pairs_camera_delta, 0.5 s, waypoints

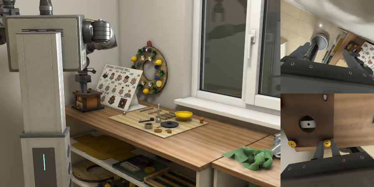R -378 -7 2379, 1 97 23, 75 14 -64, 22. L -774 -385 2120, 0 98 22, 61 -18 78, 110. Base. Camera 666, -1 -97 -23

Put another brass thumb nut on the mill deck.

R: position x=-2 y=+1 z=+4 rotation rx=+0.5 ry=+66.8 rz=+16.0 grip=-22 | L: position x=+0 y=+0 z=+0 | base forward=+0 left=+0 turn_left=+0.0
